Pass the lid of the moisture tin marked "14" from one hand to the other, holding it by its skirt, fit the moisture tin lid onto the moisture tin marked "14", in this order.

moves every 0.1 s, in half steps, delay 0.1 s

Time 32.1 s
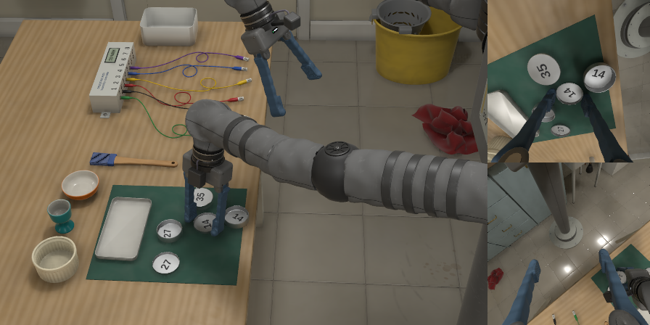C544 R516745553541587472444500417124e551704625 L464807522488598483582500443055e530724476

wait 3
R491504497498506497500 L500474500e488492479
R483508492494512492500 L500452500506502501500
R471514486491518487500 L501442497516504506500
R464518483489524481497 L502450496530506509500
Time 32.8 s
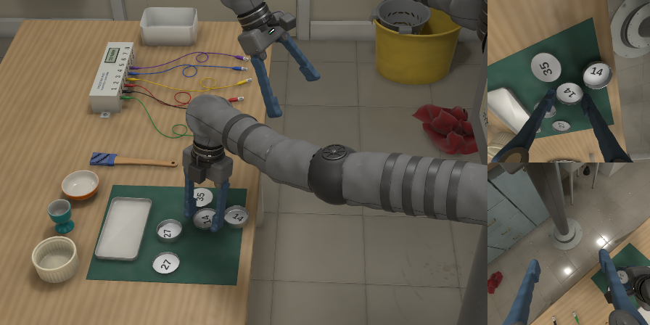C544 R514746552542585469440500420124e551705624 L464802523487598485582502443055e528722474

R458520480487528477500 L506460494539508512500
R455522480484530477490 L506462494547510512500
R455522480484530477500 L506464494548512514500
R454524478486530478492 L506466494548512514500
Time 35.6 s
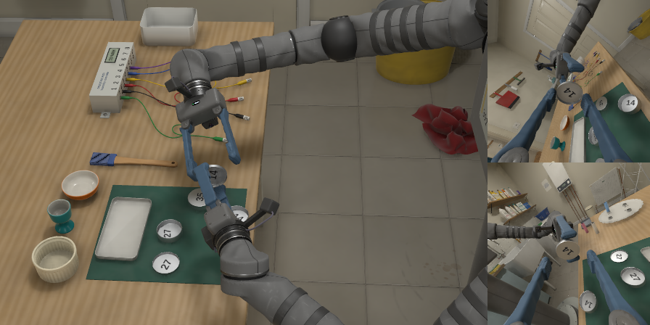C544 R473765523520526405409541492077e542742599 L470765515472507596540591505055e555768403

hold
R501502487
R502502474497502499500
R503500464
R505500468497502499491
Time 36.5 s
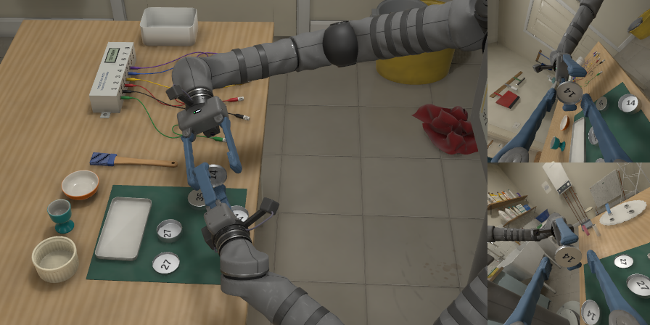C544 R473766517519524405409541492077e542745597 L470764515472507596540591505055e555768403

hold
hold
hold
R500500500500500500478
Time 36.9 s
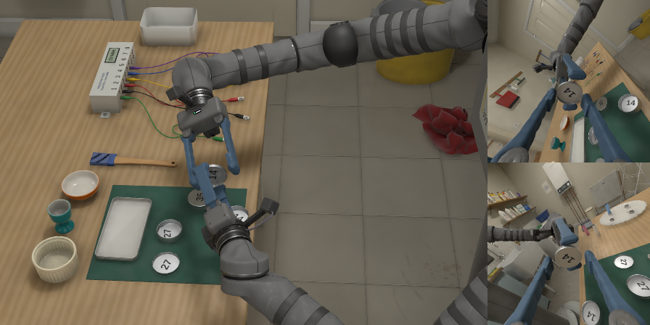C544 R473766517519524405409541493068e542745597 L470764515472507596540591505055e555768403

hold
hold
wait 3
L500500500500500500519
hold
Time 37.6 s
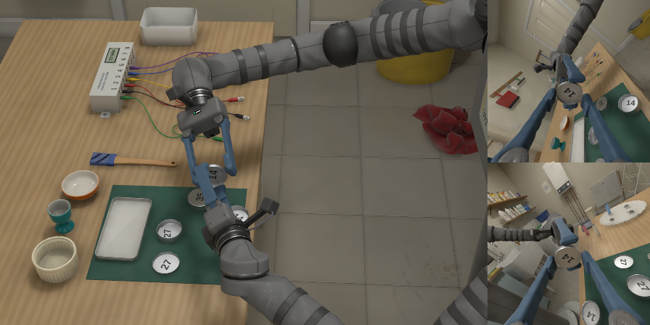C544 R473766517519524405409541493055e542745597 L470764515472507596540591505055e555768403

hold
hold
hold
hold
R497500514 L501500497
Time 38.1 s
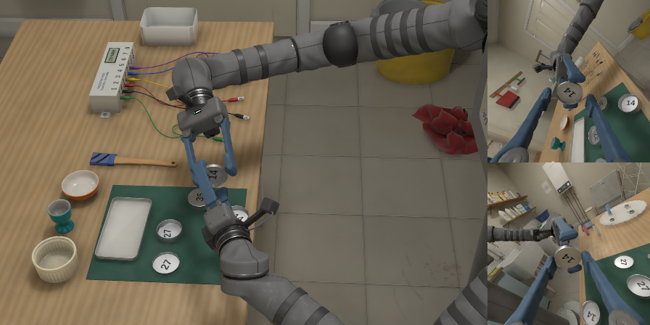C544 R473766517519524405409541492055e542745597 L470764515472507596540591505074e555768403

R496500537 L502500492
R497504553508500502500 L502500484
R502510549521498506500 L501500480
R505518533534496508500 L501500476
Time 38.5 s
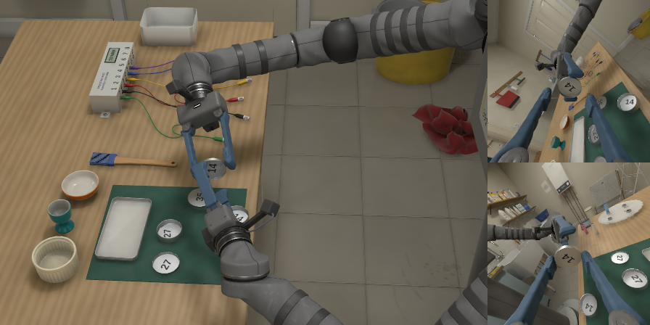C544 R473766522518526405409540493055e543744599 L470764514472507596540591505074e556768402

R508522516543494510500 L502500474
R510524508545492510500 L504502471
R511524505547492509500 L505502468
R509524503546494508500 L504502463
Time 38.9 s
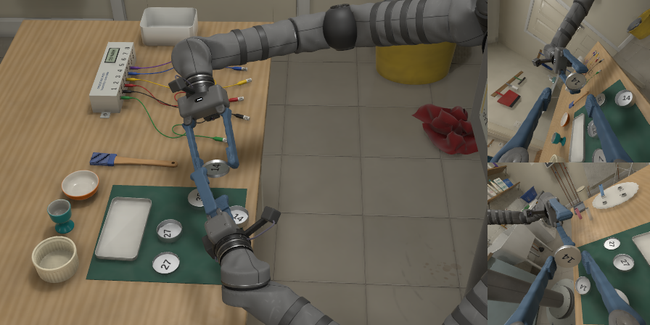C544 R474770526519549415407536499055e542738603 L471765509472507596540591505074e557768400

R508522504547494509500 L503498462
R509524506545494510500 L504498459
R511522505545492510500 L504500456
R511522505545494510500 L504502456
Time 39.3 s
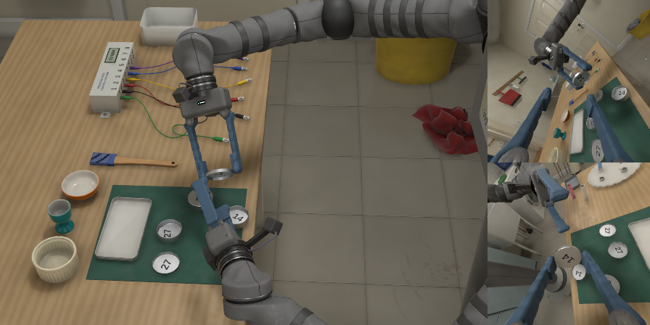C544 R476774526519571432405530505055e540731604 L471764503472507596540591505074e560767396

R509520503545494510500 L503500457
R509522506547494509500 L504500456
R509522506546492508500 L503500457
R509520506546492508500 L504500456
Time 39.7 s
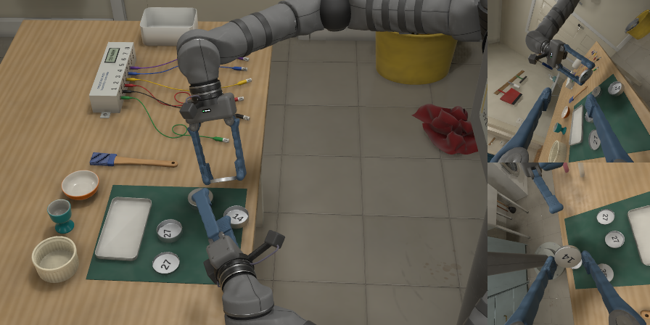C544 R477777527516587454403523509055e537725603 L472765495472507596540591505074e562766392

R508520504545494510500 L504500459
R509520506545494510500 L504500459
R508520504545494510500 L503500462
R509518506547494509500 L503500464
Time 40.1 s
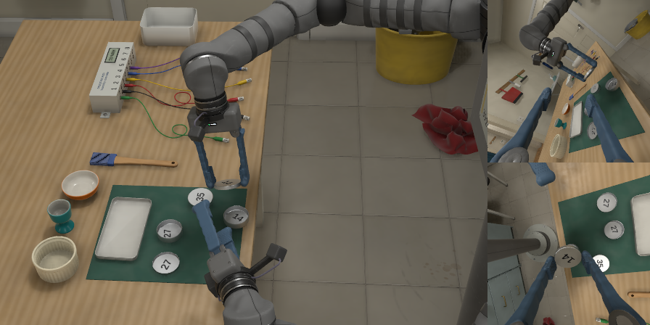C544 R479781528512597479402515510055e534718598 L473765488472507596540591505074e565765388

R509518506547494509500 L503500469
R509518506545494510500 L503500469
R509518506545492510500 L503500472
R506526506543494510500e482486440 L502500477
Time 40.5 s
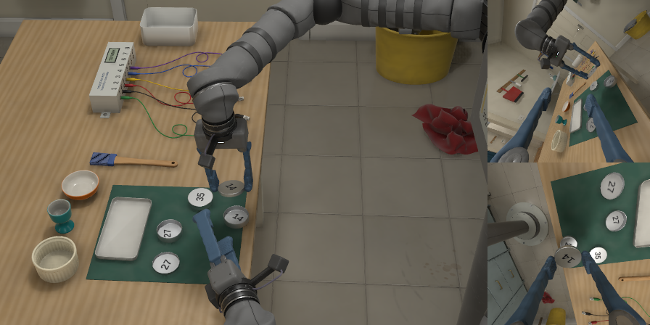C544 R480784529507600506401506509055e530712590 L473765482472507596540591505074e567765385

R508544504536494507500 L502500482
R505558504527496504500 L502500484
R504562502 L501500487
R500548500506500501500 L501500490
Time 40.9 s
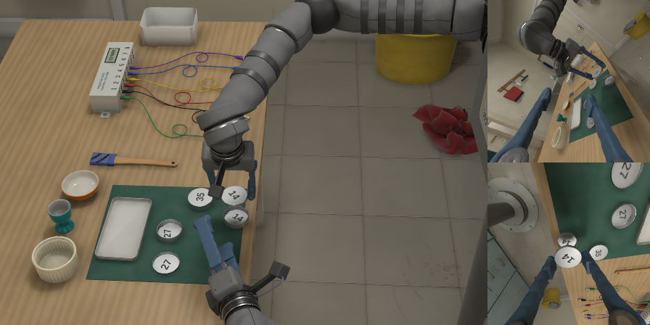C544 R481792530503596526400501507055e527711581 L474765479472507596540591505074e568764384

R500528500501500502500
hold
hold
hold
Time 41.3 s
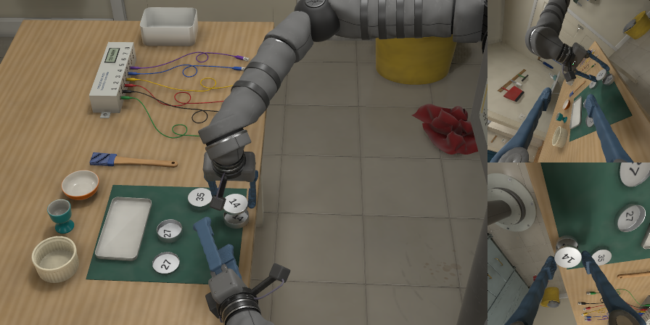C544 R481796530502596528400500507055e527714578 L474765478472507596540591505074e569764383

hold
L500500500
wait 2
R500512500
R500524500
R502532499
R501530497498500501500
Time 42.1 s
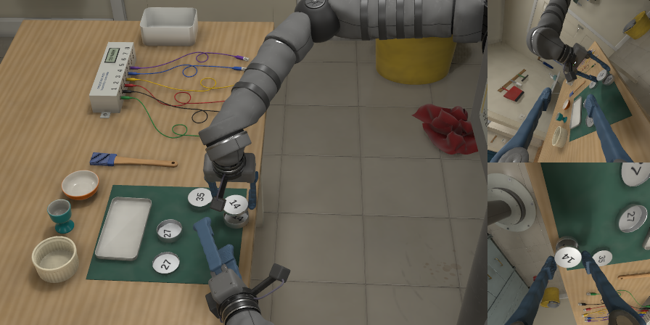C544 R482798530502596528400500507055e527715578 L474765478472507596540591505074e569764383

R499524498
R500520500
R500514500
R500512500
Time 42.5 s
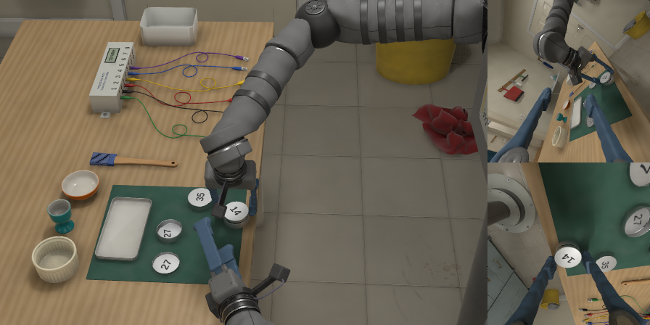C544 R482803530502596527400500507055e527718578 L474765478472507596540591505074e569764383

R500510500
R500510500
R500512500
R500514500
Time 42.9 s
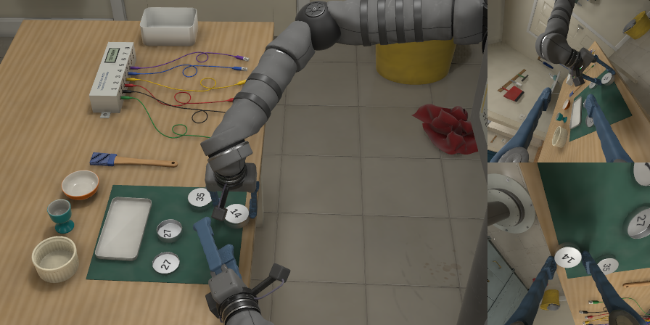C544 R482804530502596527400500507055e527719578 L474765478472507596540591505074e569764383

R500514500
R500514500
R500512500
hold
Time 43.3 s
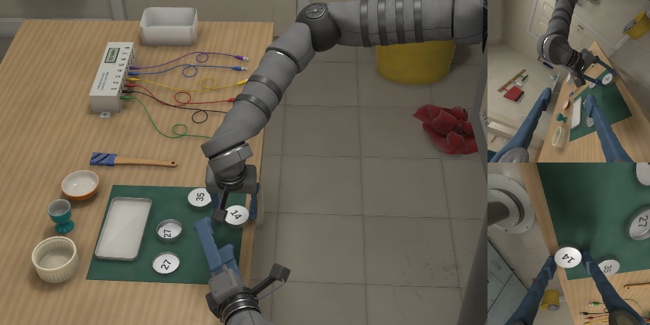C544 R482805530502596527400500507055e527720578 L474765478472507596540591505074e569764383

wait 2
R500504500
R500498500
R500494500
R500492500
hold
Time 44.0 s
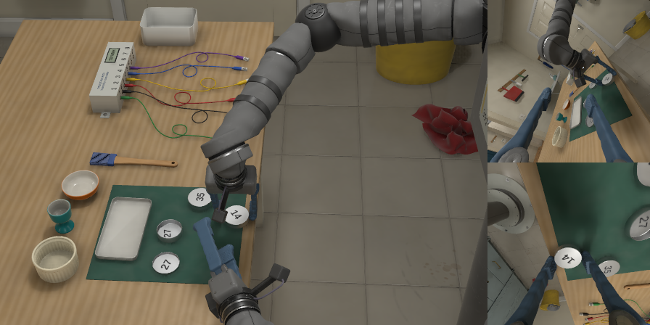C544 R482806530502596527400500507055e527720577 L474765478472507596540591505074e569764383

hold
hold
R498502501
R498506501
hold
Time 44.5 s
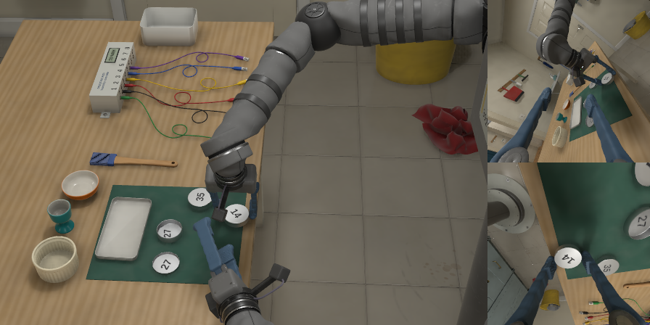C544 R482805530502596527400500507055e527720578 L474765478472507596540591505074e569764383

R500504500500500500521
R502502499
hold
hold
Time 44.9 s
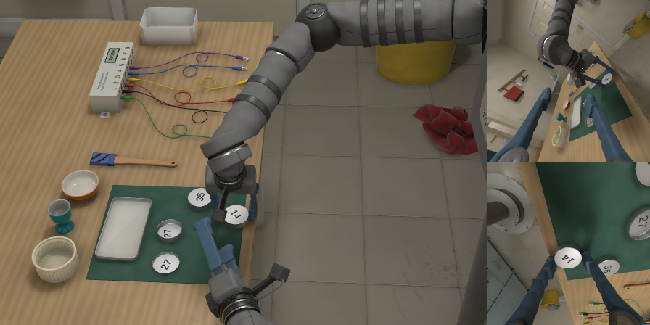C544 R481806530502596527400500507060e527720577 L474765478472507596540591505074e569764383

R500496500
R500480500
R500456500
R499428496
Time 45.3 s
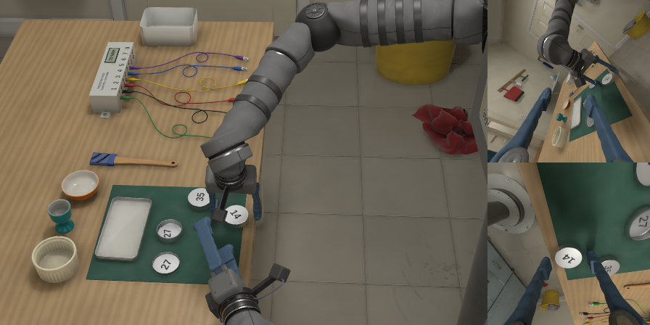C544 R482805530502596527400500507076e527720578 L474765478472507596540591505074e569764383

R499408491e495448503
R498404487
R498408487
R499426488
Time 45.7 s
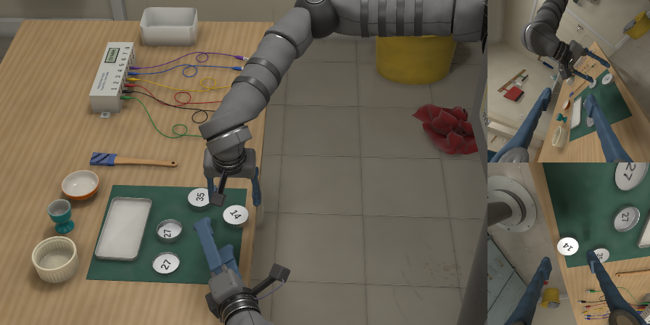C544 R481791528501596527400500507076e526711579 L474765478472507596540591505074e569764383

R501442490
R501466494
hold
hold
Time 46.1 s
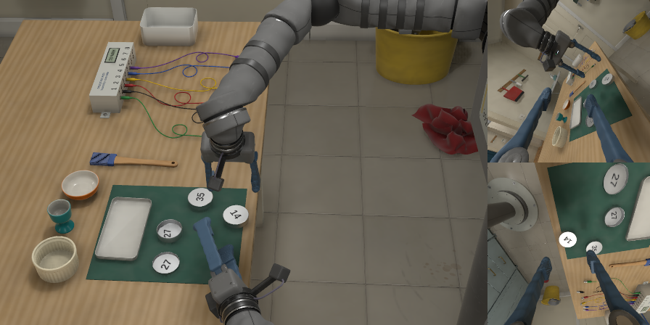C544 R481780527502596527400500507076e526704578 L474765478472507596540591505074e569764383

hold
hold
hold
hold
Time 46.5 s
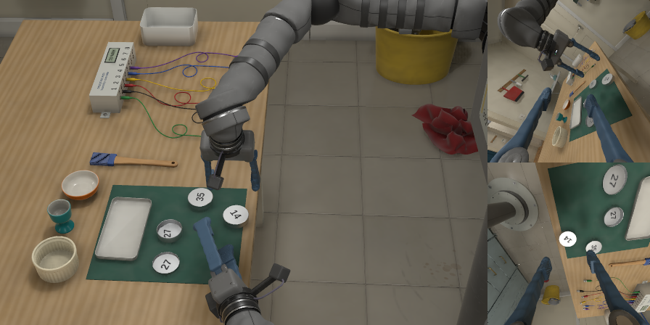C544 R481780527502596527400500507076e526704578 L474765478472507596540591505074e569764383

hold
hold
hold
hold
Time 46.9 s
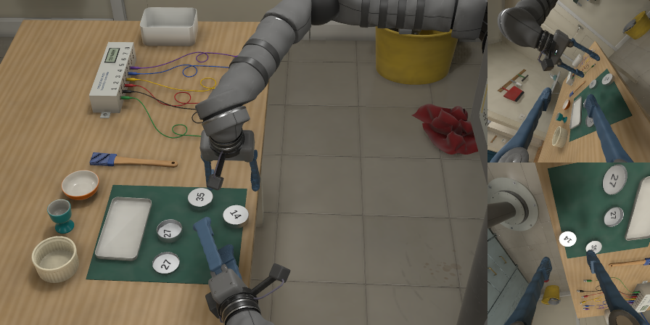C544 R481780527502596527400500507076e526704578 L474765478472507596540591505074e569764383

done
